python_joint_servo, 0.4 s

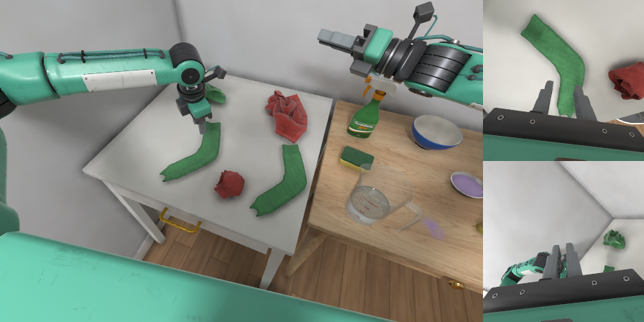R joints 98 49 -99 107 38 8 96, 654 -53 1154, 44 90 0, 69 -33 -64, 10. L joints 90 48 -97 105 81 -82 11, 598 245 898, 12 4 -99, -73 -68 -12, 34. Torso joints 589. Base. Head 12 52. Camera 129 16 1373, 60 13 -79, 21 -98 0
right.servo_j([1.704, 0.862, -1.724, 1.874, 0.655, 0.139, 1.673])
right.gripper.move(0.010)
left.servo_j([1.576, 0.839, -1.690, 1.837, 1.411, -1.429, 0.193])
left.gripper.move(0.034)
torso.move(0.589)
base.move(0.000, 0.000, 0.000)
head.move(0.210, 0.907)

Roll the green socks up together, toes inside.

left.servo_j([1.578, 0.798, -1.652, 1.681, 1.554, -1.491, 0.177])
